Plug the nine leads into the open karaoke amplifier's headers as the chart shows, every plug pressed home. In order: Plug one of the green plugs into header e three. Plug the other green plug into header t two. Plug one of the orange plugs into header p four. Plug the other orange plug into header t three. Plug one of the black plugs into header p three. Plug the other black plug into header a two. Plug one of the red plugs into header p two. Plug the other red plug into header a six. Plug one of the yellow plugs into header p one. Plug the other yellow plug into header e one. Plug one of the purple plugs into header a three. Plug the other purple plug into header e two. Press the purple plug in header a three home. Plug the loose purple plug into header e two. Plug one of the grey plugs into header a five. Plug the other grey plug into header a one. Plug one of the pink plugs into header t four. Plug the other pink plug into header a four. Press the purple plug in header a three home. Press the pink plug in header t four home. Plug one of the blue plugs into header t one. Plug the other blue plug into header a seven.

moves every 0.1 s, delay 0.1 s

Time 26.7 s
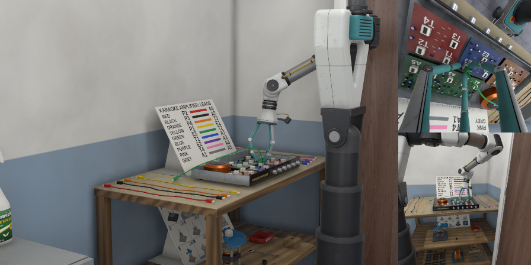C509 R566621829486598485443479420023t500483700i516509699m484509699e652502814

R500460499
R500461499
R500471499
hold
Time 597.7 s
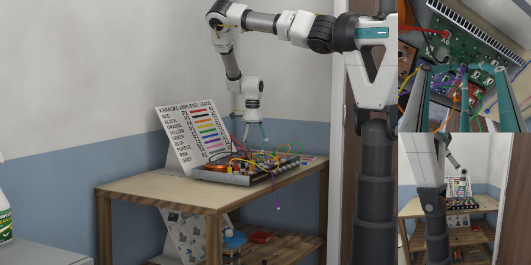C509 R557621842499600501555500583022t500482699i515510699m486509699e526480791

R501484499m498500500
R501481499
R502479499i501500500
R502483500
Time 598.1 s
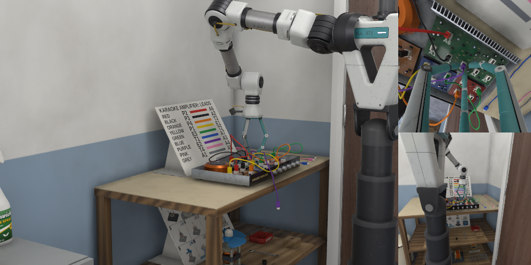C509 R557616841499600501555500583025t500481699i516510699m484509699e526478788

Rt500499500
hold
hold
hold
R501488499500501500500t500501500i498499500m502499500
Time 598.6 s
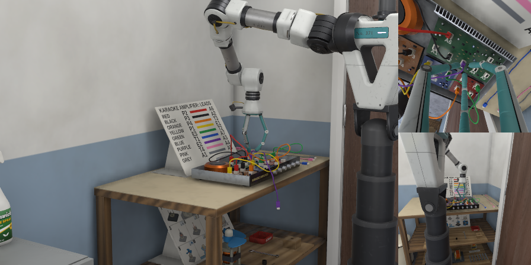C509 R557613842499600501555500583026t500480699i517510699m483509699e525477786

R501476499500503500500t500505499i493496498m507496498e498491490
R501464498500512500500t500501500i498499500m502499500e497487484
R502460497500522500500i502501501m498501501
R503464494500533500500t500498501
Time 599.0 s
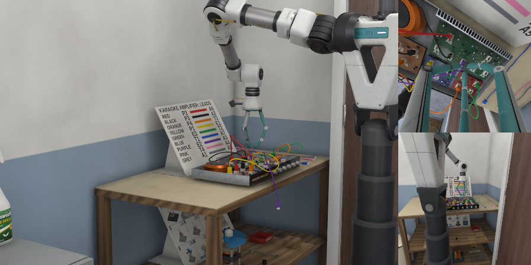C509 R557607842499600501558499581017t500483699i512507698m488507698e524474783

R506472492500540500500
R507479489499544500500
R509483488499546500500
R509484488500546500500
